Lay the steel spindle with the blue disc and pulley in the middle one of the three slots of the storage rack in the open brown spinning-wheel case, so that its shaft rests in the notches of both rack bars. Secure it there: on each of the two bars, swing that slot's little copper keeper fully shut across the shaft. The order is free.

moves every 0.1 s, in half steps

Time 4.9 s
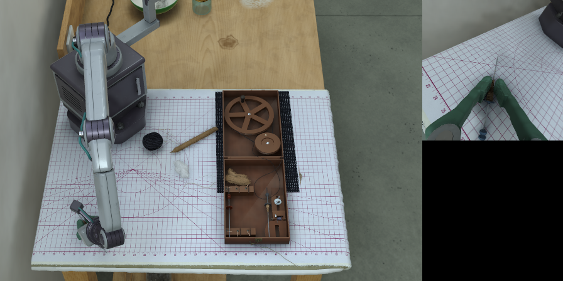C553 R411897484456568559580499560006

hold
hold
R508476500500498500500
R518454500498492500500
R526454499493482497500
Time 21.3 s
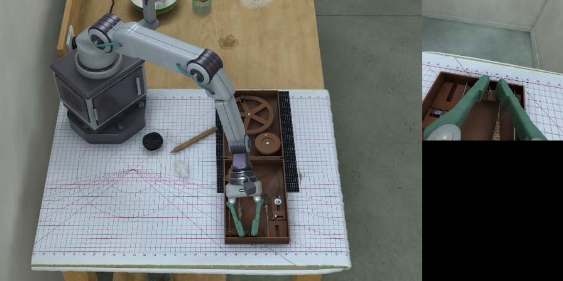C553 R515892471508564423401515501014

R501500506
R499500506
R499500504
hold
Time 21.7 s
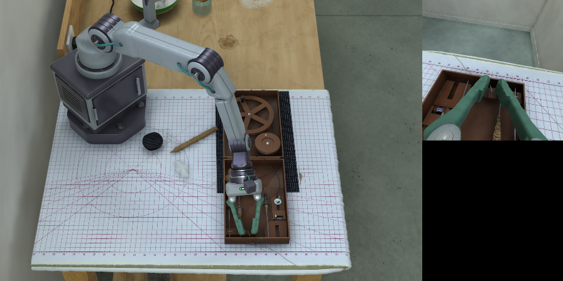C553 R515892472508564423401515501014

R500500502
hold
hold
hold
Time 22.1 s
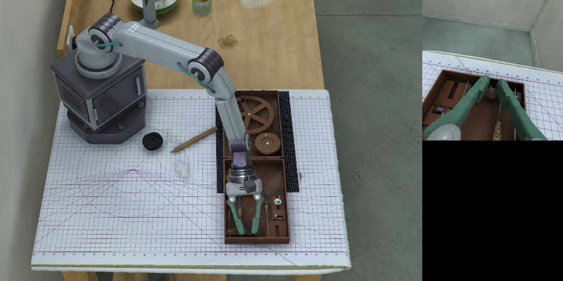C553 R515892472508564423401515501014

hold
R500500502
R500494502
R498486502
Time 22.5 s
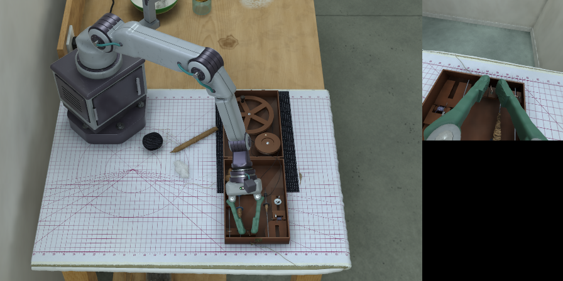C553 R515891472508564423401514501014

R498474500
R498468500
R498476500
hold
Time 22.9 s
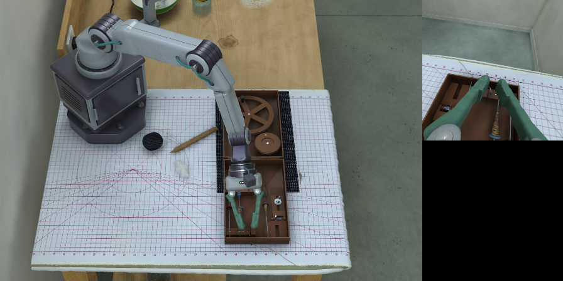C553 R515886472508564423401515501014

hold
hold
hold
R500480508500500500540
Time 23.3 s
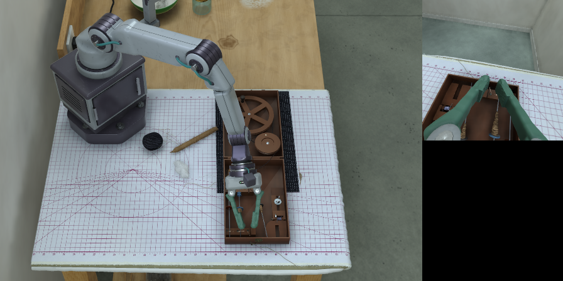C553 R515886472508564423401515502014

R502462520500500500540
R504462538500500500540
R505474554500500500540
R505488556500500500540
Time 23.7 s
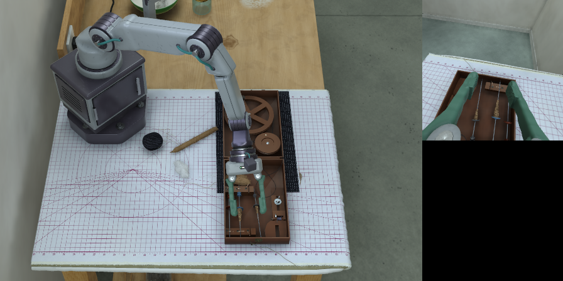C553 R515879480509564423401515501064

R503498546500500500536
R501500524
R502500508
hold
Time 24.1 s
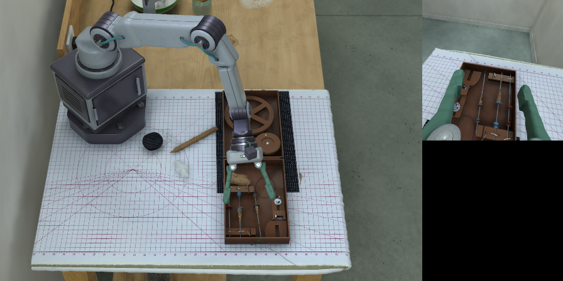C553 R516878487509564423401515501100

hold
hold
hold
hold
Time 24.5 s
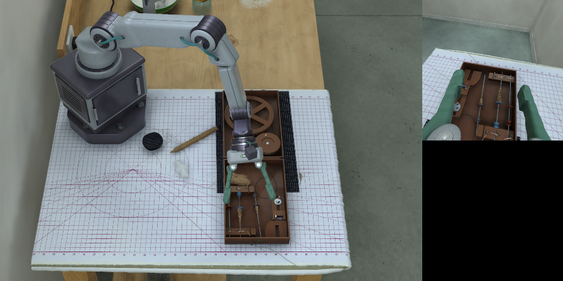C553 R516878487508564423401515501100

hold
hold
hold
hold
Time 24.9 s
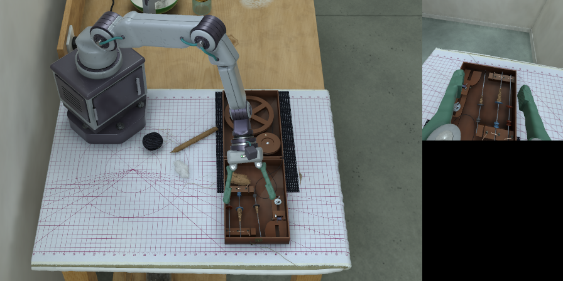C553 R516878487508564423401515501100

hold
hold
hold
hold
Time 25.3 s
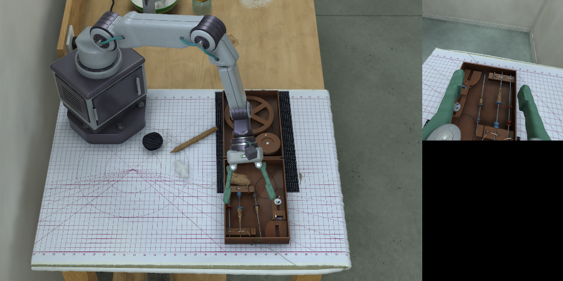C553 R516878487508564423401515501100

hold
hold
hold
hold
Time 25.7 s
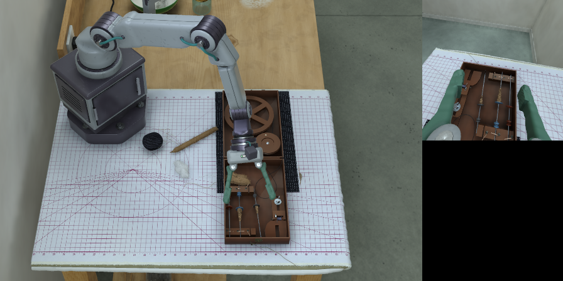C553 R516878487508564423401515501100

hold
hold
hold
hold
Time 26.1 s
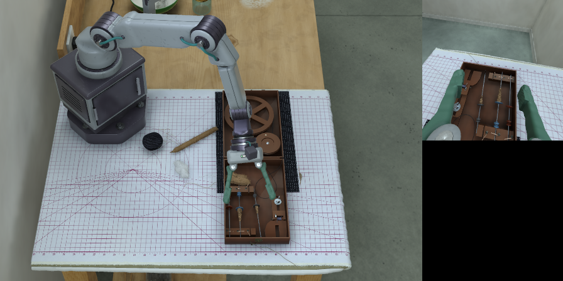C553 R516878487508564423401515501100

done
